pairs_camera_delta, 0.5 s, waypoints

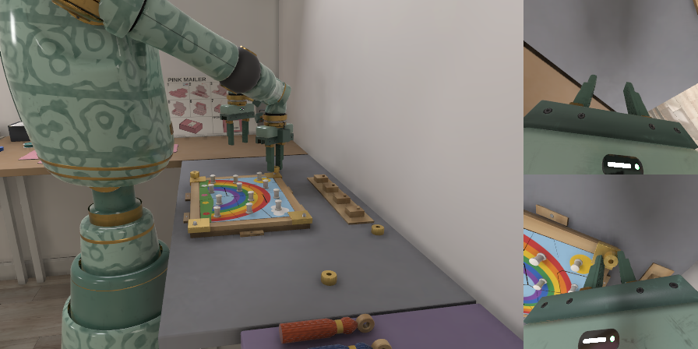R 38 -24 1138, 1 96 28, 70 -20 68, 25. L -80 -116 1318, 1 96 28, -74 20 -65, 50. Base. Camera 357, -1 -96 -29

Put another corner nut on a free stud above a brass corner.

R: position x=+0 y=+3 z=+1 rotation rx=+0.1 ry=+10.5 rz=+3.0 grip=-24 | L: position x=+0 y=+0 z=+0 | base forward=+0 left=+0 turn_left=+0.0
